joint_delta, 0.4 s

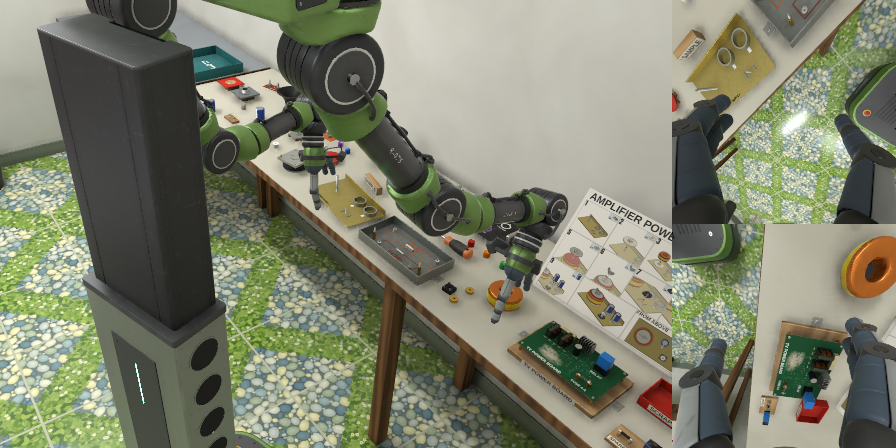R joints 23 31 47 -16 -115 -25, 523 -435 149, 0 0 -100, 100 0 0, 126, tips 0 -75 146, 12 74 147, -12 74 147. L joints -3 17 77 19 -112 27, 578 160 184, 31 -4 -95, -88 -40 -27, 115, tips 0 67 146, 12 -65 146, -12 -65 146. Torso joints 839. Base. Camera -589 -732 1101, 66 48 -58, 61 -79 4

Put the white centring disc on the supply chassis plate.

R500501498500501500500 L500501499500500500501t500500500i500500500m500500500 B595593463
